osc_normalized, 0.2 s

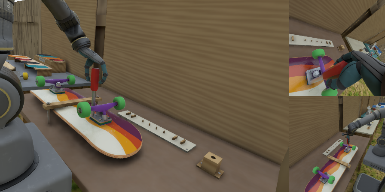R 368 153 236, -1 0 -100, 56 -83 -1, 39, tips 12 14 104, 18 66 106, 3 65 105. Base. Camera 33 -398 377, 72 64 -28, 68 -72 14

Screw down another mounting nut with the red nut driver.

[0.000, 0.002, -0.004, -0.003, -0.004, 0.663, 0.02, 0.000, 0.000, 0.000, -0.006, -0.002, -0.006, 0.000, 0.000, 0.000, 0.000, 0.000, 0.000]
